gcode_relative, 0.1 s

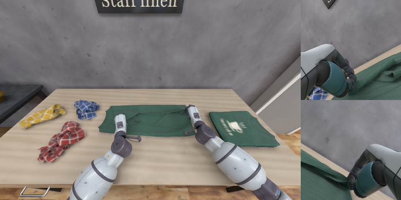R 717 -290 839, 71 0 -71, 71 0 71, 0, tips 19 56 150, 26 69 154, 5 67 153. L 639 207 845, 66 24 -71, -67 -24 -70, 0, tips 22 -56 150, 31 -68 153, 6 -66 153. Base. Head 0 43. Camera 197 0 1452, 73 0 -68, 0 -100 0

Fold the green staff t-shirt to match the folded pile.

T1 G91 G1 X-6.0 Y-0.3 Z0.2 A0.0 B0.3 C0.0 S0.0
